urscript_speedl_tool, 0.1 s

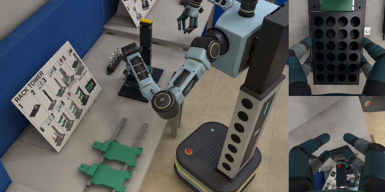R 226 962 1506, -29 93 -24, 65 0 -76, 22, tips 19 -19 131, 19 19 131, -19 20 131, -19 -20 131. L -25 1025 1193, 13 92 37, 94 0 -34, 79, tips 18 47 131, 19 -48 132, -19 -48 131, -19 47 132. Base. Camera 1117, 0 70 71, 100 0 0

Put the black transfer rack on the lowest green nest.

speedl(in_tool([0.000, 0.000, 0.000, 0.00, 0.00, 0.00]), a=5) # right
rq_move(204) # right
set_thumb([0.000, 0.000, 0.000]) # right
set_index([0.000, 0.000, 0.000]) # right
set_middle([0.000, 0.000, 0.000]) # right
set_ring([0.000, 0.000, 0.000]) # right
speedl(in_tool([0.000, 0.000, 0.000, 0.00, 0.00, 0.00]), a=5) # left
rq_move(79) # left
set_thumb([0.000, 0.236, 0.010]) # left
set_index([0.000, -0.366, 0.040]) # left
set_middle([0.000, -0.351, 0.035]) # left
set_ring([0.000, 0.331, 0.035]) # left
set_base([0.000, 0.000, 0.00])
